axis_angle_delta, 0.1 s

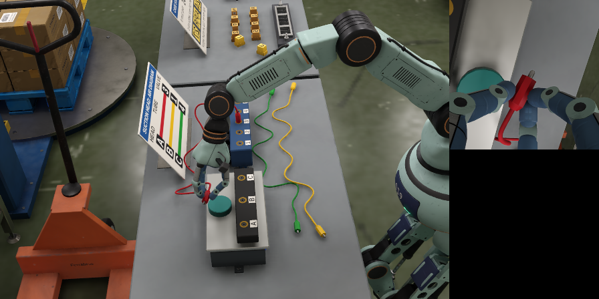R 642 21 155, 28 26 -92, 90 -40 16, 10, tips 0 -18 149, 7 8 147, -5 8 146. Base. Camera 751 1121 1266, -11 -74 -66, -97 21 -7

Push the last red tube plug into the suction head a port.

position: -0.4 0.5 0.4; rotation: -0.74 -0.22 0.64 9.3; gripper: 0.0; thumb: 0.0 2.2 -1.1; index: -0.6 -0.9 -0.5; middle: 0.7 -1.6 -0.8
base: 0.0 0.0 0.0
